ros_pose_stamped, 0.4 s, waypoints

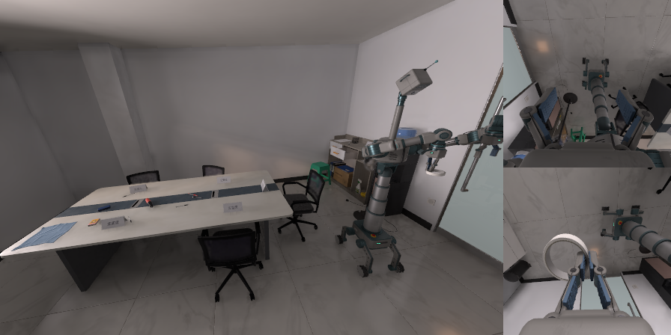R 502 -193 573, -1 1 -100, -100 0 1, 6. L 508 146 629, 0 1 -100, 0 -100 -1, 96. Base. Camera 1396 -1365 1026, -93 5 -36, 8 100 -6
right_pose: {position: {x: 0.5016, y: -0.1931, z: 0.5735}, orientation: {x: 0.709, y: -0.706, z: -0.005, w: 0.001}}
right_gripper: {position: 0.0058}
left_pose: {position: {x: 0.5079, y: 0.1456, z: 0.6290}, orientation: {x: -1.000, y: 0.000, z: -0.001, w: 0.003}}
left_gripper: {position: 0.0960}
base: {forward: 0.0000, left: 0.0000, turn_left: 0.000}

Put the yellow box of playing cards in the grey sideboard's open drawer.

right_pose: {position: {x: 0.5019, y: -0.1913, z: 0.5737}, orientation: {x: 0.709, y: -0.706, z: -0.005, w: 0.000}}
right_gripper: {position: 0.0004}
left_pose: {position: {x: 0.5081, y: 0.1475, z: 0.6287}, orientation: {x: -1.000, y: 0.000, z: -0.001, w: 0.003}}
base: {forward: 0.0255, left: -0.0048, turn_left: -0.034}
